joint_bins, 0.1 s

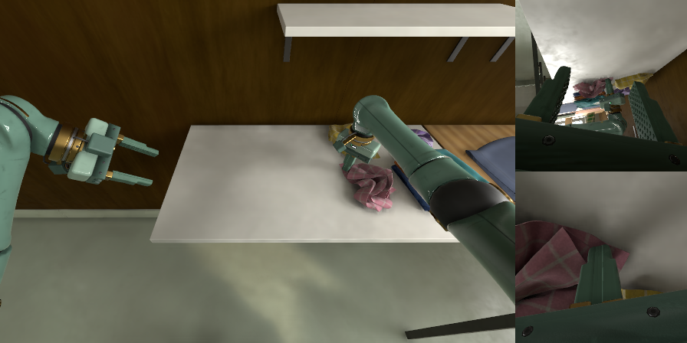R joints 73 21 -44 48 82 -113 96, 657 -295 774, 3 -3 -100, 71 70 0, 0. L joints 38 40 -1 114 124 -118 -23, 499 242 941, 25 -67 -70, 94 0 34, 61. Torso joints 237. Base. Head 0 48. Camera 189 1 1269, 67 0 -74, 0 -100 0

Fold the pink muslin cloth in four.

128 128 128 130 130 125 131 0 128 128 128 128 128 128 128 140 128 128 128 128 128 128
